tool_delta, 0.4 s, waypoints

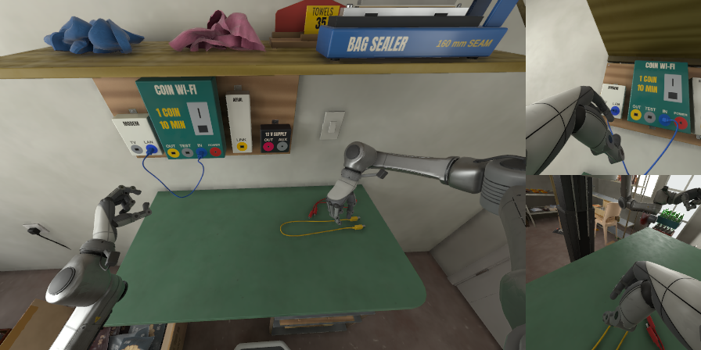R 291 565 389, 28 92 -28, -88 14 -45, 14, tips 15 29 135, 17 72 136, 6 47 80, -11 43 72. L -358 426 367, 40 33 85, 55 65 -52, 14, tips 16 -29 122, 18 -73 123, 7 -47 80, -11 -43 71. Base. Head -3 42. Camera 671, 0 67 74, 100 0 0

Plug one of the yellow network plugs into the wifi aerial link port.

R496486532529509460501t500500500i500500500m500500500r500500500 L505544502455493486501t500500500i500500499m500500499r500500500 B500500500
